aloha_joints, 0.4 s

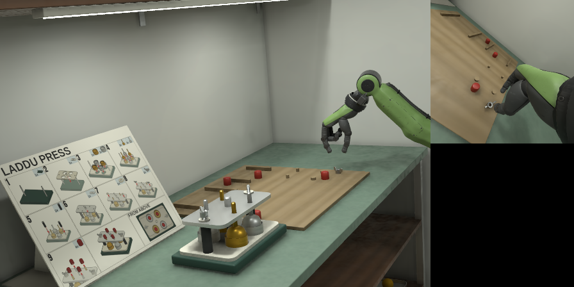R joints 17 5 120 -100 8, 516 -189 88, 0 0 -100, 99 -14 0, 17, tips 15 24 124, 15 70 126, 6 43 74, -10 40 66. Torso joints 729. Base. Camera 256 1622 521, 33 -92 -21, -94 -32 -10
[0.291, 0.090, 2.099, -1.753, 0.142, 0.18, 0.015, 0.024, 0.124, 0.015, 0.070, 0.126, 0.006, 0.043, 0.074, -0.010, 0.040, 0.066, 0.729, 0.000, 0.000, 0.000]

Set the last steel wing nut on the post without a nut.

[0.278, 0.088, 2.091, -1.732, 0.144, 0.18, 0.015, 0.023, 0.124, 0.015, 0.070, 0.126, 0.006, 0.043, 0.073, -0.010, 0.040, 0.065, 0.729, 0.000, 0.000, 0.000]
